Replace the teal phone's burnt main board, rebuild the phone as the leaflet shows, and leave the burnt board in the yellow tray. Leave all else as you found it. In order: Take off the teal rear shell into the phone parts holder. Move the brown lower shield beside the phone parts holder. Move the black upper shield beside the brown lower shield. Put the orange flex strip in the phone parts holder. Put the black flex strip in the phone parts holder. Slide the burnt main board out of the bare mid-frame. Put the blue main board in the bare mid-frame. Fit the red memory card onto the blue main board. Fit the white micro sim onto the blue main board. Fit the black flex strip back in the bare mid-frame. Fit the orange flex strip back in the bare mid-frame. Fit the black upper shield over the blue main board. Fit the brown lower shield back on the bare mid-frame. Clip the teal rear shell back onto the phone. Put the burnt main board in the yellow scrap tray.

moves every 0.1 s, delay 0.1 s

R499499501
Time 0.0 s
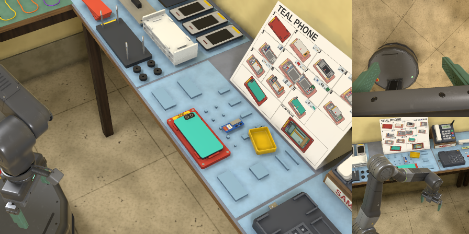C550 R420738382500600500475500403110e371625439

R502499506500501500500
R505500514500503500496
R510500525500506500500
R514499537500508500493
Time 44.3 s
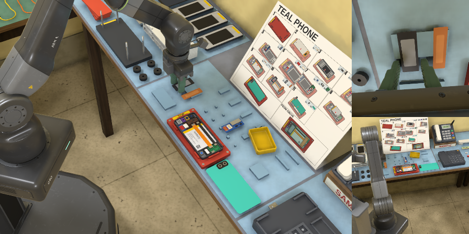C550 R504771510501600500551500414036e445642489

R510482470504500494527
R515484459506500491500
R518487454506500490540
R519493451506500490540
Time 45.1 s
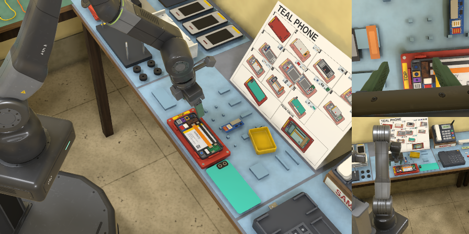C550 R517763477523596515551501414076e444634467

R514505462504500492521
R510505471503500494500
R506504481502500496500
R503501491501500498500
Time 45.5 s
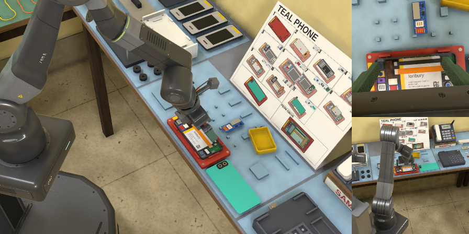C550 R523765461534591521551501414110e448636458

hold
R499499500
hold
R499500500
R499504500
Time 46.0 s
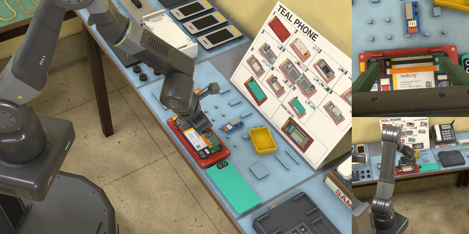C550 R524765459536591522551501414110e449636456

R499507499
R499507499
R499505500
R498503502
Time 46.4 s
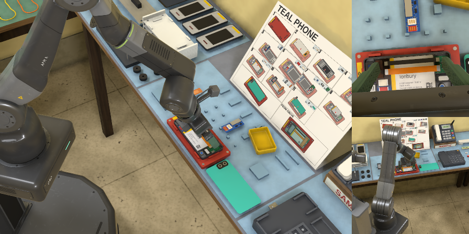C550 R524768459536591522551501414110e450637456

R497501504
R496500505
R496500505501500500500
R497500503
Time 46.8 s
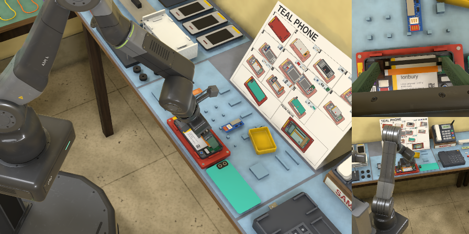C550 R523769460536591522551501414110e451638457

hold
hold
R499500500
R500499497
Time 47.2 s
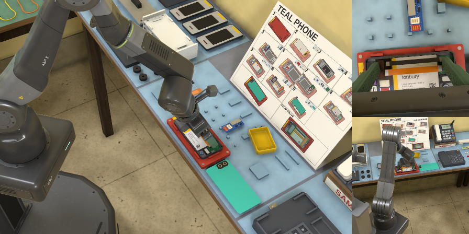C550 R523769460536590522551501414110e451637457

R500496495499500500500
R500494495499500499500
R499495497
hold
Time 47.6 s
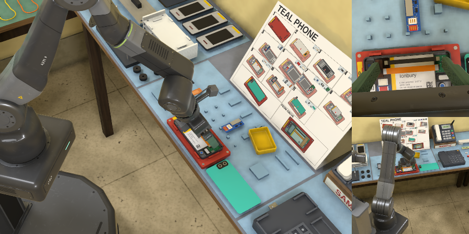C550 R523767459537590522551500414110e450637456

hold
R499500500499500500460
R499499500499500500460
R499499500500500500460
